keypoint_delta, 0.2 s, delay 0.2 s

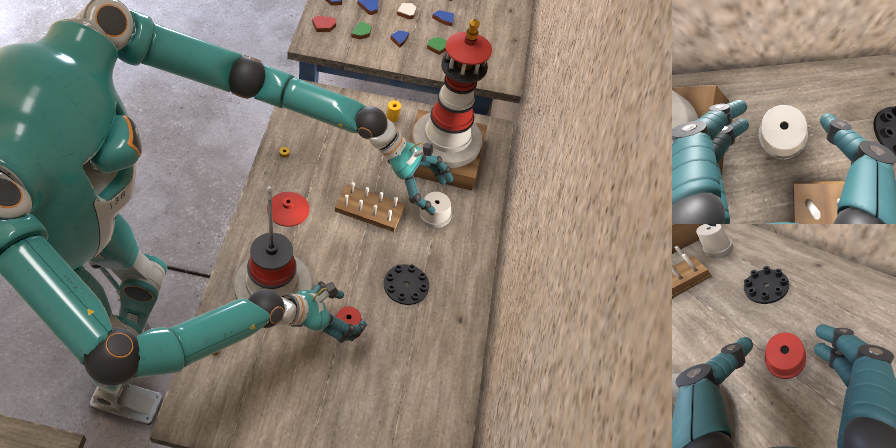R 88 1433 792, 69 64 34, 45 0 -89, 69, tips 0 -44 145, 12 43 147, -12 42 147. L 298 1425 1103, 70 65 -30, -40 1 -91, 81, tips 0 50 145, 12 -48 147, -12 -48 147. Base. Camera 1504, 4 82 58, 100 -4 0

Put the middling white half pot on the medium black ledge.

R500500500498500504502500496t500500500m500501500 L500507498505498511496499491t500490500i500507500m500508500 B500500500
